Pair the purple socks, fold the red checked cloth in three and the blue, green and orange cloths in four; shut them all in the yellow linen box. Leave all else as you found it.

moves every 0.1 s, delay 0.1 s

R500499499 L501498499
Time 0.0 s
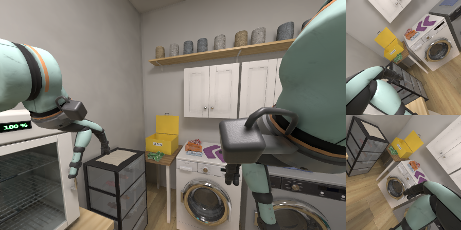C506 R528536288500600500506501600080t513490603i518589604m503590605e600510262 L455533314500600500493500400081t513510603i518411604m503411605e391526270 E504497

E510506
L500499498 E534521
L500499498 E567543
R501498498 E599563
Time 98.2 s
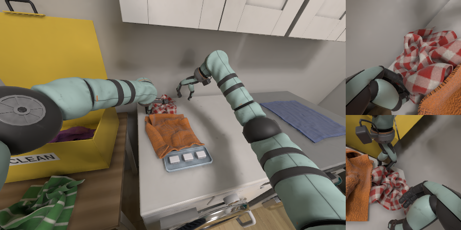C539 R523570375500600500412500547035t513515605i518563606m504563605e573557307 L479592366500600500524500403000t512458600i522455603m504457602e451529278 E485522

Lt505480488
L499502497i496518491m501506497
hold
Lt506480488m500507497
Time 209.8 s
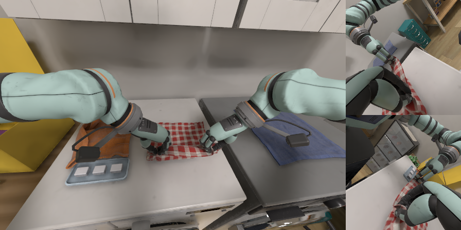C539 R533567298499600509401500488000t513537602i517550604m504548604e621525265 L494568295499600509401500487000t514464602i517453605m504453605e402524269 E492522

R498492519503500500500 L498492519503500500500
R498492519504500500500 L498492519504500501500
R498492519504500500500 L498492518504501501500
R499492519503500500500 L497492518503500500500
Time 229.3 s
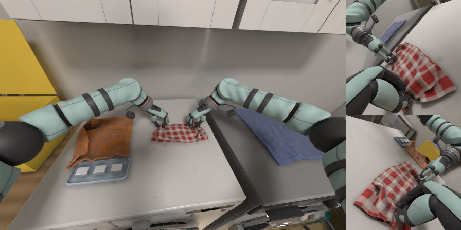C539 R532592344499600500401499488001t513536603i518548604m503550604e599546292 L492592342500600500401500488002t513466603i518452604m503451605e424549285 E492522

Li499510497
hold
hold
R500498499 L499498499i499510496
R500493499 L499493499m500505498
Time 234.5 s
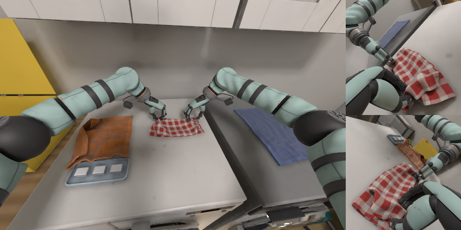C540 R531586352500600500401500488032t513517604i518562605m503562605e591544295 L489586347499600500401499488001t512466603i517452605m504453604e428546285 E492522

Rt500494500i500506500m500506500
R501498499
hold
hold
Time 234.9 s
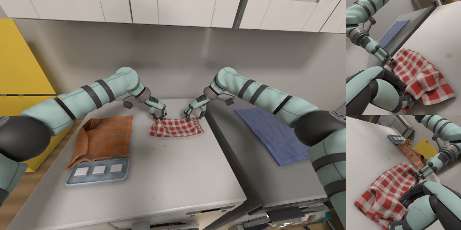C540 R532586352500600500401500488042t513512604i518567605m503567605e592544295 L489586347499600500401499488001t512466603i517452605m504453604e428546285 E492522

hold
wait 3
R497499501i500501500
R495500503t500499500m500501500
R494500504501500501500e488510506
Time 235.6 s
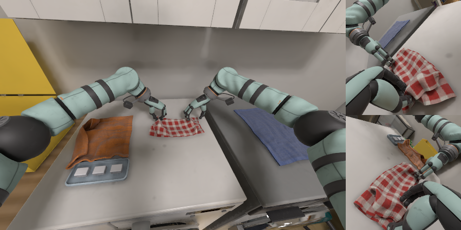C539 R531586352500600500401500487045t513510604i518568605m503568605e591545295 L489586347499600500401499488001t512466603i517452605m504453604e428546285 E492522

R494501504e489512505
R497503502e491509504
R499505499e494509503
R500505499500500500500
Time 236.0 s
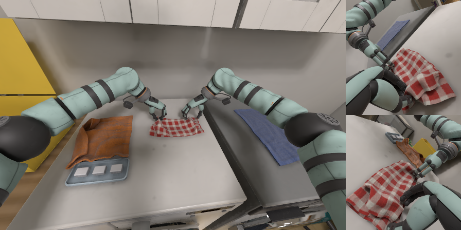C540 R529587354499600500401500487047t513510604i518569605m503569605e588548296 L489586347499600500401499488001t512466603i517452605m504453604e428546285 E492522

R500505498
hold
hold
R499499499
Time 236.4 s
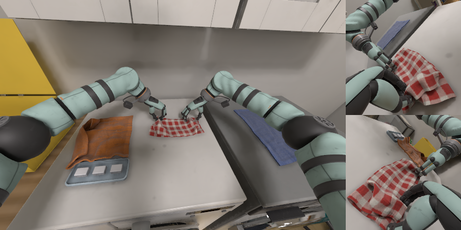C540 R529590354499600500401499487047t513510604i518569605m503569605e588550296 L489586347499600500401499488001t512466603i517452605m504453604e428546285 E492522

hold
hold
R500500498
R500504498
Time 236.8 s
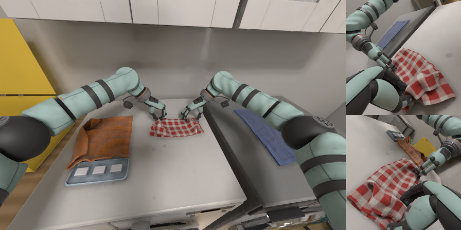C540 R529590354499600500401499487047t513510604i518569605m503569605e588550296 L489586347499600500401499488001t512466603i517452605m504453604e428546285 E492522

R500508498
R499506499
R499505499
R500504499
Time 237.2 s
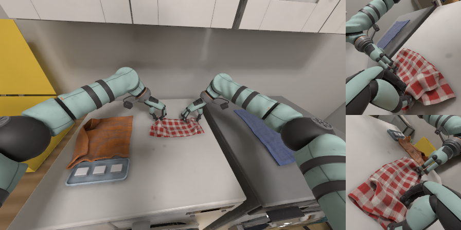C539 R529592355499600501401499487046t513510604i518568605m503569605e588551297 L489586347499600500401499488001t512466603i517452605m504453604e428547285 E492522

R500503499
Rm501501501
Ri500502501
Rt500500501
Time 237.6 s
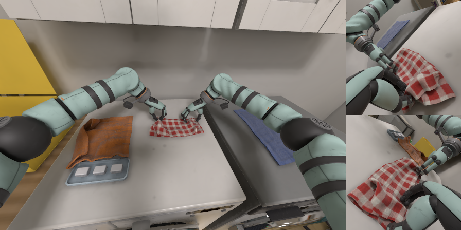C539 R529592355498600500401498487046t513509604i518568605m504569605e588552297 L489586348499600500401499488001t512466603i517452605m504453604e428547285 E492522

R500502499
Ri500502500
Rt500502500i500499500m500499500
R499502498t500508499i500495499m500497499
Rt501516498i500490499m500495499
Rt501518497i500488498m500494499
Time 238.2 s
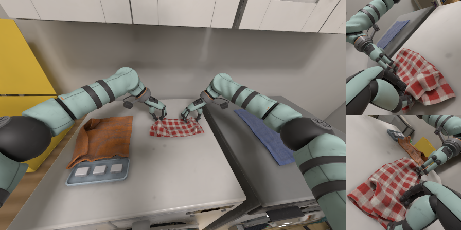C539 R529592354499600500401499487041t513513605i518567605m504567605e588551297 L489586347499600500401499488001t512466603i517452605m504453604e428547285 E492522

Rt501512498m500494500
Rt500504499i500492499m500495500
R501502499t500498501i500495500
Rt499496501
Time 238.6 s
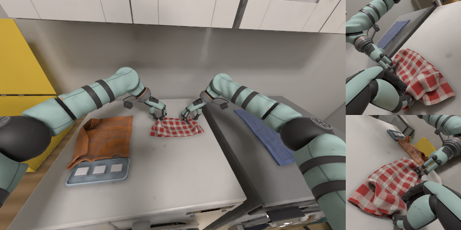C539 R529592354499600500401499487022t514526603i518560604m504563604e588551297 L490586347500600500401500488001t512466603i517452605m504453604e428547285 E492522

R501503499t499495501i500498500
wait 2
Rt500497501i500501501m500499501
Rt500494501i500503501m500502501
Rt500493501i500505501m500503501
Rt500493500
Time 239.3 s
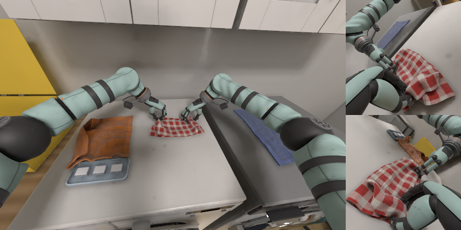C539 R529592355498600500401499487029t513520604i518560605m504562605e588552297 L490586348500600500401500488001t512466603i517452605m504453604e428547285 E492522

Rt500494500i500505500
R500503499i500505500m500502500
R500502499i500505500
Rt501502500i500501500m500500501
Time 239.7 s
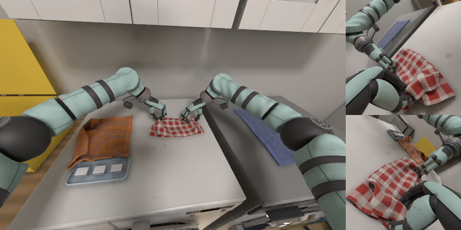C539 R529592355499600500401499487038t512513604i518563605m504565605e588551297 L489586348499600500401499488001t512466603i517452605m504453604e428547285 E492522

Rt501509499i500495500m500497500
Rt501516497i500490499m500494499
Rt501519496i499488498m500493499
R500503499i499489498m500493499
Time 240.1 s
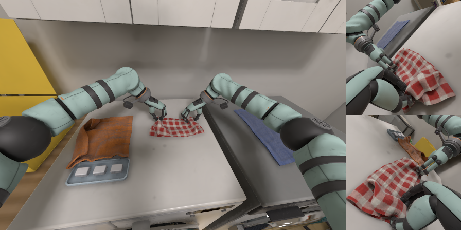C539 R529592354499600500401499487026t513523603i518560605m504563604e588551297 L489586347500600500401499488001t512466603i517452605m504453604e428547285 E492522

Rt500507499
Rt500500501i500494499m500497500
R502502499t500496502i500496500
Rt500495501i500497500
Rt500494501i500498500m500499500
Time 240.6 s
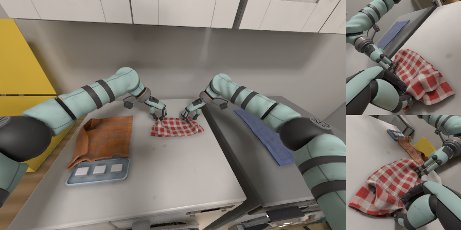C539 R528592354499600500401499487014t513531602i517557604m504559604e588552297 L490586347500600500401500488001t512466603i517452605m504452604e428547285 E492522

R501503499t499494502i500499501m500499501
Rt499494502i500500501
Rt500497502i500502501m500498501
R500503499t500504500i500497500m500499500
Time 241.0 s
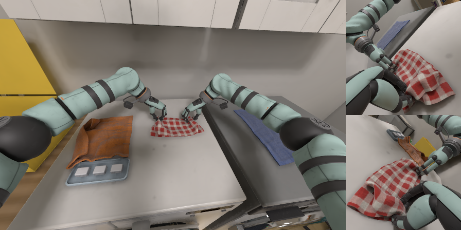C539 R528592355498600500401499487021t513524604i517557605m504558605e588552297 L490586347500600500401500488001t512466603i517452605m504453604e428547285 E492522

Rt501513497i500493498m500496499
R500502499t501516495i500490497m500494498
R501502499t501514495i500489497m500494498
Rt501508497m500495499
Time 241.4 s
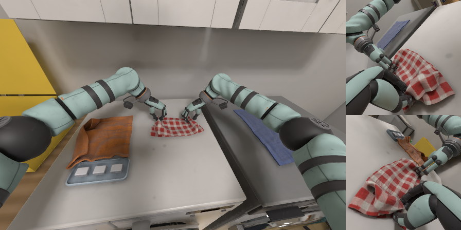C539 R528592354499600500401499487011t513532602i517555605m504556605e588551297 L490586347500600500401500488001t512466603i517452605m504452604e428547285 E492522

R502502499t501507497i500490497
Ri500489497m500497499
Rt501507498m500496499
R501502499t501506498
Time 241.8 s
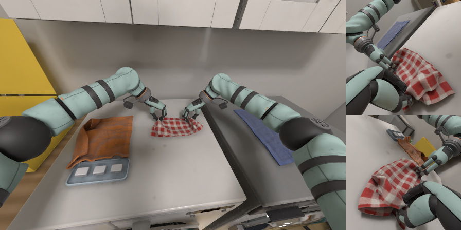C539 R528592354499600500401499487003t513538600i518553604m504553604e588551297 L490586347500600500401500488001t512466603i517452605m504452604e428547285 E492522

Ri499489497m500496499
Rt501507497m500496499
Ri499489497
Rm500496499
R501502499i500489496
Rt501508497i500488496m500495498
hold
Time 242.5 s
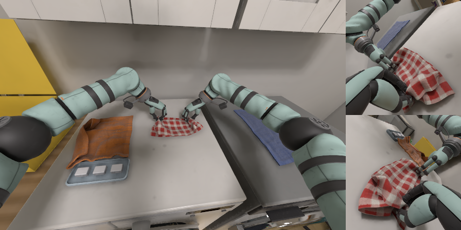C539 R528592354499600500401499487002t513538601i518552605m503552604e588551297 L490586347500600500401500488001t512466603i517452605m504452604e428547285 E492522

hold
hold
R501501499
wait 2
R501497499
R501493499
R501491498500500499500t501509496
R500489498
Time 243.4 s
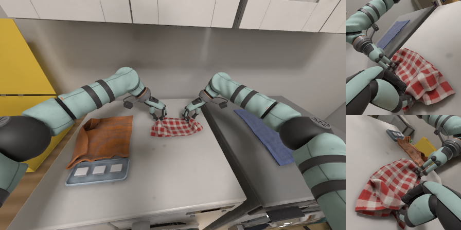C540 R528591354499600500401499487001t513538601i518551605m503552604e588551297 L489586347500600500401499488001t512466603i517452605m504453604e428546285 E492522

R500488498500500499500 L499498498
R500489498 L499498498
R500488496500500499500 L500493496
R500487493 L500488493
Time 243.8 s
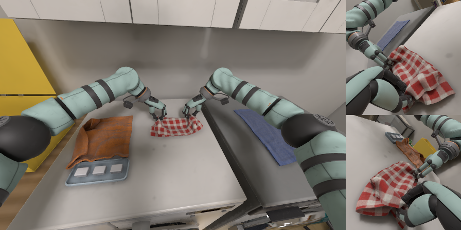C539 R528586354500600500401500487001t513538601i518551605m503552604e587548297 L489586347499600500401499488001t512466603i517452605m504453604e428546285 E492522

R501486491 L500486492
R501486491 L500486492
R501486491 L500486492e498491499
R501486492 L499486492
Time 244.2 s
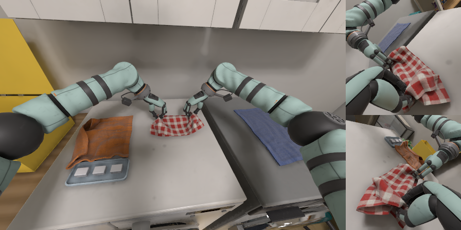C539 R528581351501600500401501487001t513538601i518551605m503552604e590546296 L490581345499600500401499488001t512466603i517452605m504453604e426544284 E492522

R501487492 L499486492
R501487492 L500486493
L500491495
R500497497
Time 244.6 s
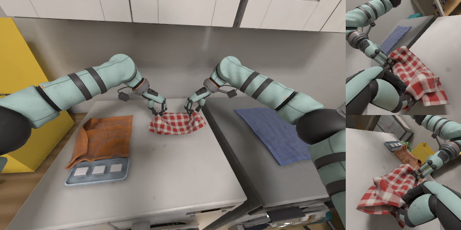C540 R529575348501600500401501487001t513538601i518551605m503552604e592543294 L490575342499600500401499488001t512466603i517452605m504453604e424539283 E492522

hold
hold
hold
hold
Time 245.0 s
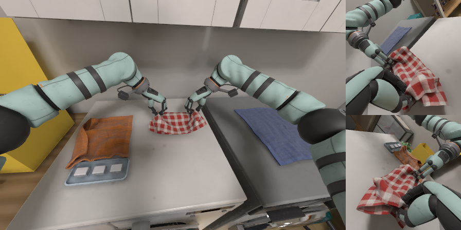C540 R529575348501600500401501487001t513538601i518551605m503552604e593543294 L490574342499600500401499488001t512466603i517452605m504453604e424539283 E492522

R497490492500502499500 L497491493500499501500
R495483487500503498500 L495484489500498502500
R494480484501504498500 L493481487500498502500
R494481484501504498500 L493482486500498502500
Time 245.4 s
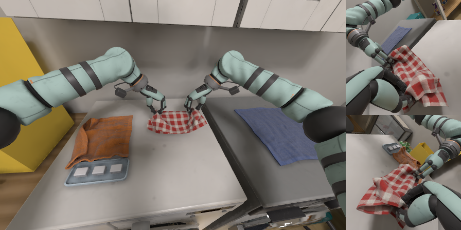C540 R528571344503600500401503490001t513537601i518551605m503552604e594540293 L489570339498600500401498486001t512466603i517452605m504453604e422536282 E492522

R494481485500504498500 L494483487499498502500
R494481485500504498500e501487497 L494483488499498502500
R495480485500504498500e500485497 L494482488
R494480485500504498500 L493481487500499502500
